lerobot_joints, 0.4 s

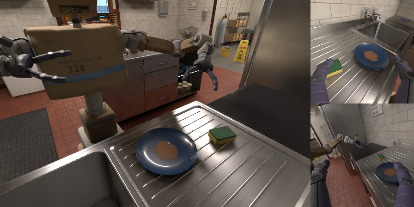R joints 57 82 -46 144 -12 11 -158, 324 -129 1215, 34 94 -7, 89 -35 -30, 126, tips 0 -74 146, 0 74 147. L joints 48 66 -23 88 -61 26 160, 503 335 1098, 54 -76 -37, -75 -63 21, 121, tips 0 69 146, 0 -68 147. Torso joints 506. Camera 895 -186 1369, -69 50 -51, 59 81 0
{"right_j1.pos": 56.5, "right_j2.pos": 82.4, "right_j3.pos": -45.8, "right_j4.pos": 144.1, "right_j5.pos": -12.4, "right_j6.pos": 10.7, "right_j7.pos": -157.9, "right_grip.pos": 100, "right_thumb_x.pos": 0.0, "right_thumb_y.pos": -74.4, "right_thumb_z.pos": 146.1, "right_index_x.pos": 0.0, "right_index_y.pos": 73.6, "right_index_z.pos": 146.7, "left_j1.pos": 48.2, "left_j2.pos": 65.9, "left_j3.pos": -23.2, "left_j4.pos": 88.5, "left_j5.pos": -61.2, "left_j6.pos": 26.3, "left_j7.pos": 160.4, "left_grip.pos": 96, "left_thumb_x.pos": 0.0, "left_thumb_y.pos": 68.9, "left_thumb_z.pos": 146.5, "left_index_x.pos": 0.0, "left_index_y.pos": -68.3, "left_index_z.pos": 147.2, "t1.pos": 505.6}

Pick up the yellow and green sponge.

{"right_j1.pos": 56.5, "right_j2.pos": 82.4, "right_j3.pos": -45.8, "right_j4.pos": 144.2, "right_j5.pos": -12.4, "right_j6.pos": 10.7, "right_j7.pos": -157.9, "right_grip.pos": 100, "right_thumb_x.pos": 0.0, "right_thumb_y.pos": -74.4, "right_thumb_z.pos": 146.1, "right_index_x.pos": 0.0, "right_index_y.pos": 73.6, "right_index_z.pos": 146.8, "left_j1.pos": 51.3, "left_j2.pos": 59.0, "left_j3.pos": -29.7, "left_j4.pos": 87.7, "left_j5.pos": -58.9, "left_j6.pos": 2.6, "left_j7.pos": 163.2, "left_grip.pos": 97, "left_thumb_x.pos": 0.0, "left_thumb_y.pos": 68.7, "left_thumb_z.pos": 146.2, "left_index_x.pos": 0.0, "left_index_y.pos": -68.4, "left_index_z.pos": 147.0, "t1.pos": 505.6}
